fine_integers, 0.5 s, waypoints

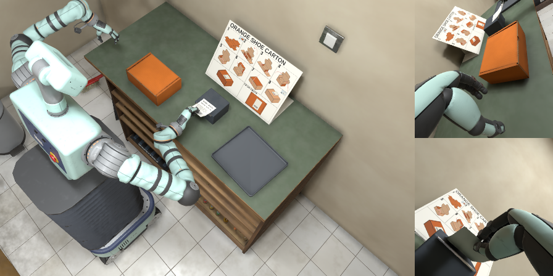R 499 -190 115, 83 -1 -56, 56 0 83, 0, tips 13 36 103, 18 43 105, 4 44 104. L 464 350 164, 0 0 -100, -65 76 0, 52, tips 13 -7 104, 18 -72 105, 3 -72 105. Base. Camera -123 -795 1503, 36 30 -88, 70 -72 4
49948,-19049,11538,16344,16224,8643,0,1283,3560,10324,1832,4314,10457,351,4436,10392,46390,35003,16421,-10850,29448,36,5231,1283,-683,10436,1785,-7155,10505,302,-7191,10518,0,0,0

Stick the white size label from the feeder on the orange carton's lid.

48860,-18962,17892,17860,17706,7045,17,1459,4930,9673,1673,3244,9953,417,3969,10192,46613,35004,16311,-10857,29466,42,5223,1294,-691,10438,1782,-7169,10506,299,-7176,10515,13,4,0
